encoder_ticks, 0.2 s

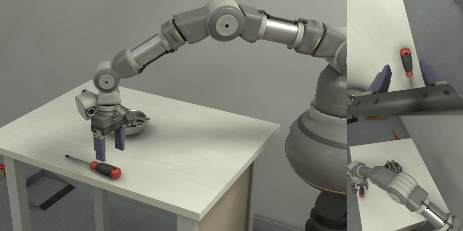R joints -38 68 -5 56 6 57 39, 559 382 81, 0 0 -100, 11 99 0, 70. Torso joints 119. Camera -289 1534 871, 44 -79 -43, -87 -49 1
1616,2820,1993,2682,2112,2692,2497,70,119

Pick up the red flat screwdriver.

1617,2859,1994,2656,2113,2679,2498,70,119
